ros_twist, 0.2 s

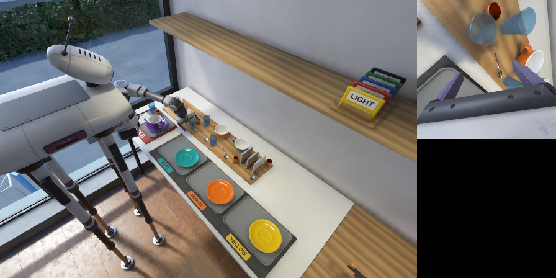R 660 -2 109, 39 -17 -91, 83 -36 43, 110. Base. Camera 17 -912 1123, 46 52 -72, 75 -66 1

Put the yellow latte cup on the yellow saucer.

twist: {linear: {x: 0.074, y: 0.223, z: 0.003}, angular: {x: 0.08, y: 0.27, z: 0.76}}
gripper: {position: 0.110}
cmd_vel: {linear: {x: 0.000, y: 0.000}, angular: {z: 0.00}}
